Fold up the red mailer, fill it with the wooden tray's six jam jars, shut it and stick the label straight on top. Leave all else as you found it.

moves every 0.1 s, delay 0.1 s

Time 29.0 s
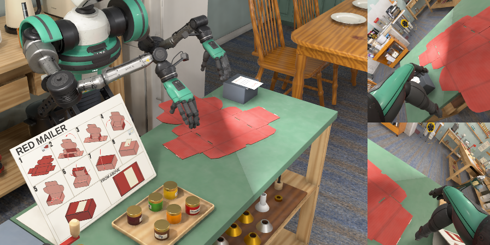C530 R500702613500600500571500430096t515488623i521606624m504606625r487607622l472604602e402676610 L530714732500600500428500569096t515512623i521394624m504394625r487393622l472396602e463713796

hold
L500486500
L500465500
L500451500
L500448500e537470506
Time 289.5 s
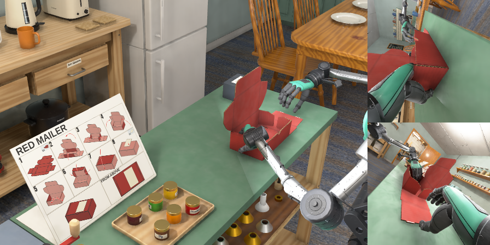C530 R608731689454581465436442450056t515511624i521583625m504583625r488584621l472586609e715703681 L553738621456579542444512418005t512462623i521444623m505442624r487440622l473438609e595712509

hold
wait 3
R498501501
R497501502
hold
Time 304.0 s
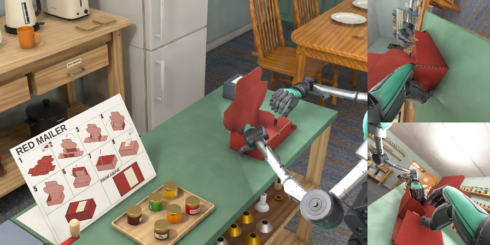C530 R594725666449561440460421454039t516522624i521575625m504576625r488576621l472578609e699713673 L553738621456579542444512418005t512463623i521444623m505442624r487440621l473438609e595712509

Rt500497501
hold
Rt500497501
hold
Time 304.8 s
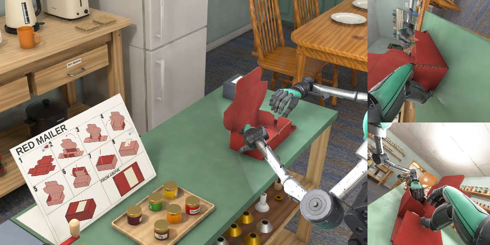C530 R594726666449561440460421454041t515519624i521575625m504576625r488576621l472578609e699713673 L553738621456579542444512418005t512463623i521444623m505442624r487440621l473438609e595712509

hold
hold
R500500503505500496500t500504500i500495500m500495500r500495500l500496500
R501498506509499492500t500505500e505486513
R502497507510498491500i500495500m500495500r500495500l500496500e504483516
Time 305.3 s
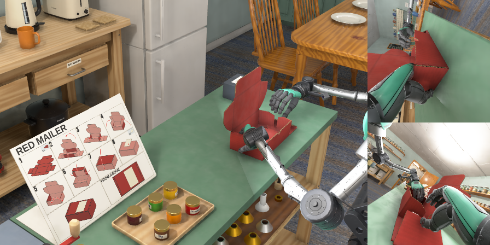C530 R595725667452568444456426448035t515522624i521572625m504572625r488572621l472575609e700711675 L553738621456579542444512418005t512463623i521444623m505442624r487440621l473438609e595712509

R502498507510498491500t500504500i500496500m500495500r500496500l500495500
R502499507511498490500i500498500m500499500
R502499507512499490500t501512497i500494498m500497499
R502500506513499490500t501520494i499489497m500495498
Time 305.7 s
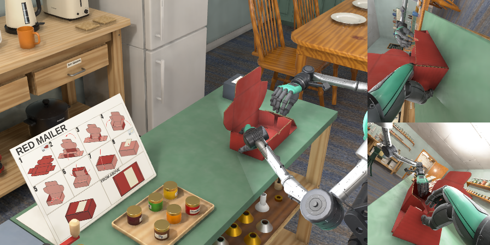C530 R596725670463580453450440438027t515526624i521568625m504569625r488568621l472571609e701704681 L553738621456579542444512418005t512463623i521444623m505442624r487440621l473438609e595712509

R502501506513498489500
R502502507514498488500t501508498i500495500
R502503507514499488500t499483505i501508503m500503502
R502504506514498488500t498477506i501510503
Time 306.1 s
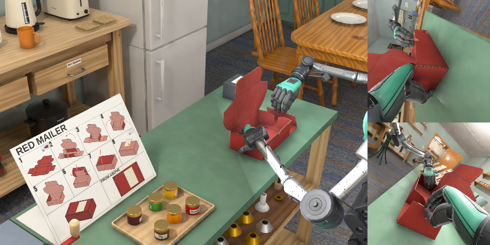C530 R599726673477593471443463426003t517543620i521559623m504564623r488568621l472570609e699698685 L553738621456579542444512418005t512463623i521444623m505442624r487440621l473438609e595712509

R502504506514498489500t498478504
R501502505509499493500t499492501i500502500
Rt500502500
Rt501506500
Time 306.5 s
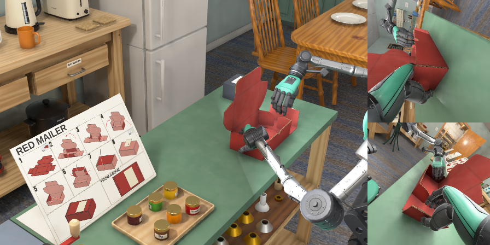C530 R601727675490598486441483421031t514521625i521567625m504567625r488568621l472570609e697695687 L553738621456579542444512418005t512463623i521444623m505442624r487440621l473438609e595712509

Rt501506499
hold
Rt500503499
R498501500t500502500
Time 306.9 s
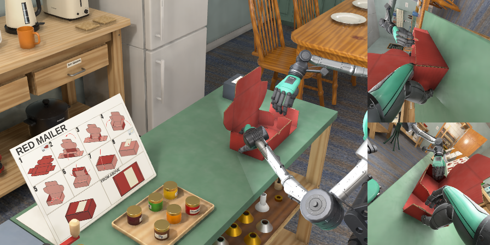C530 R600727675489598486441482421026t515526624i521567625m504567625r488568621l472570609e697695687 L553738621456579542444512418005t512463623i521444623m505442624r487440621l473438609e595712509

Rt500502500
R498501500
hold
hold
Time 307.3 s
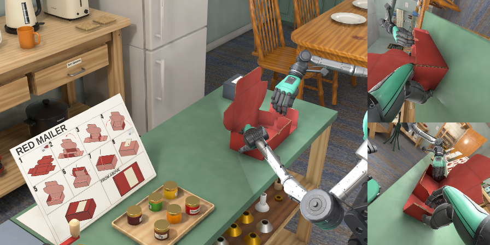C530 R600727675489598486441482421025t515527624i521567625m504567625r488568621l472570609e697695686 L553738621456579542444512418005t512463623i521444623m505442624r487440621l473438609e595712509

R499501501i500497500m500497500r500498500l500497500
R500501502t500501500i500495500m500495500r500495500l500495500
R500502503t501500500i500495500m500494500l500495500
R500502504t500499500i500495500m500494500r500495500l500494500
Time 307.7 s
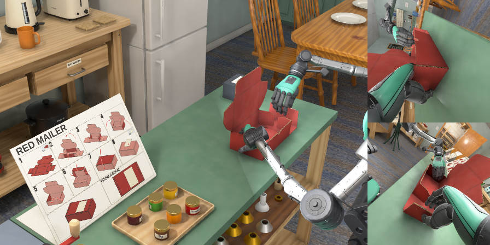C530 R601727675489598486441482421021t515527624i521564625m504563626r488565621l472567609e697695687 L553738621456579542444512418005t512463623i521444623m505442624r487440621l473438609e595712509

R500502504i500495500m500494500r500495500l500494500
R500501503i500495500m500494500r500495500l501494500
R500501503i500494500m500494500r500495500l501494500
R500502503t500501500i500494500m500494500r500495500l500494500
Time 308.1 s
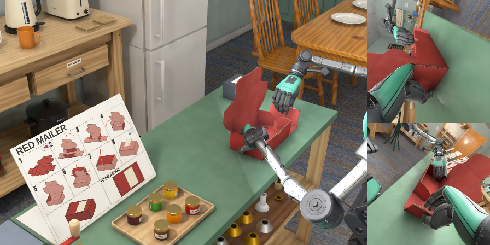C530 R601727676489598486441482421016t515526624i521558626m504556626r488559622l472559609e697695687 L553738621456579542444512418005t512463623i521444623m505442624r487440621l473438609e595712509

R500502503i500494500r500495500l500494500
Rt500506499i500498499m500499499r500494500
R498496500503500497500t501511498i499496498m500498498r500496500
R496490497506500495500t500506500i500499500m500499500
